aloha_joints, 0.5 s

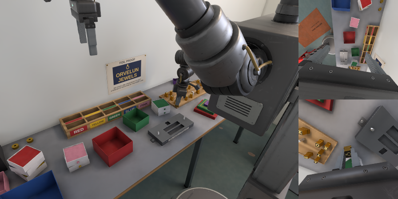R joints 89 11 -125 109 -57 -19 -37, 438 -116 87, 11 -1 -99, -68 73 -8, 17. L joints 158 40 -144 104 -79 44 -151, 447 402 526, 0 0 -100, 96 -27 0, 110. Torso joints 844. Base. Camera -70 665 703, 57 -60 -55, -70 -71 4
[2.750, 0.691, -2.509, 1.820, -1.376, 0.776, -2.629, 1.00, 1.547, 0.184, -2.188, 1.908, -1.000, -0.329, -0.652, 0.16, 0.844, 0.000, 0.000, 0.000]

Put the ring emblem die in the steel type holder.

[2.750, 0.686, -2.507, 1.818, -1.377, 0.779, -2.629, 1.00, 1.522, -0.107, -2.186, 1.828, -0.932, -0.329, -1.157, 0.00, 0.843, 0.000, 0.000, 0.000]
